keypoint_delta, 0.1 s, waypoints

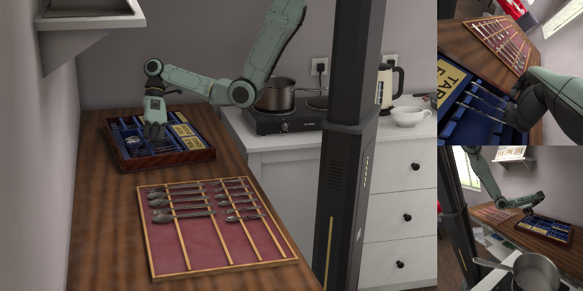R -222 735 1754, -17 98 1, 17 4 -98, 4, tips 22 40 129, 24 73 130, 8 52 89, -13 48 79. Base. Camera 813, 0 39 92, 100 0 0

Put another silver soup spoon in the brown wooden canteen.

R528501404499499502501499493t500499500i500500500m500500499r500500499 B500500501
